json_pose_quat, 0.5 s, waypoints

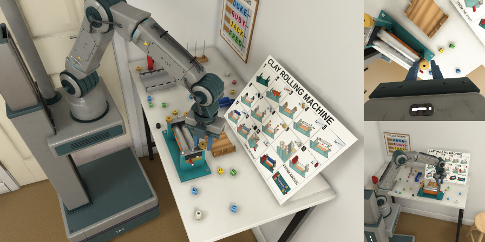R 338 -469 119, 0 0 -100, 60 -80 0, 33. Camera 24 -932 796, 32 62 -72, 89 -46 0
{"arm": {"position": [0.338, -0.469, 0.119], "rotation": [0.002, 0.948, 0.318, 0.000], "gripper": 0.033}}

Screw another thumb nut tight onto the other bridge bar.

{"arm": {"rotation": [0.001, 0.851, 0.524, 0.000], "gripper": 0.000}}
